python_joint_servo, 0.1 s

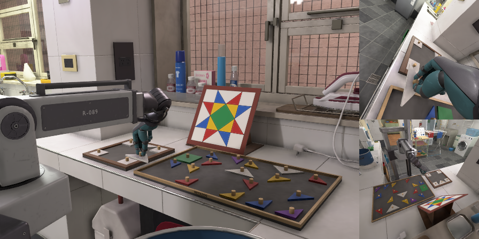R joints 15 87 17 36 -79 -80, 569 -22 938, 0 -1 -100, 48 88 -1, 5, tips 15 38 122, 24 61 122, 6 54 122, -8 30 71, -17 31 63. Torso joints 665. Base. Camera -388 -659 1307, 87 44 -21, 44 -90 -3
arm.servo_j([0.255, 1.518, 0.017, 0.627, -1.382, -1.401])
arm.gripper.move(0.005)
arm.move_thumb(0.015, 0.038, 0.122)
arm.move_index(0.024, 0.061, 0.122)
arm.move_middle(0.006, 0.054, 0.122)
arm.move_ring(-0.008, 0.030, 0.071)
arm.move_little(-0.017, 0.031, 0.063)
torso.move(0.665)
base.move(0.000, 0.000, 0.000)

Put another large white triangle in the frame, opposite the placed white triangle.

arm.servo_j([0.156, 1.517, 0.019, 0.625, -1.321, -1.329])
arm.gripper.move(0.000)
arm.move_thumb(0.016, 0.043, 0.120)
arm.move_index(0.023, 0.057, 0.121)
arm.move_middle(0.006, 0.053, 0.122)
arm.move_ring(-0.008, 0.030, 0.069)
arm.move_little(-0.017, 0.031, 0.064)
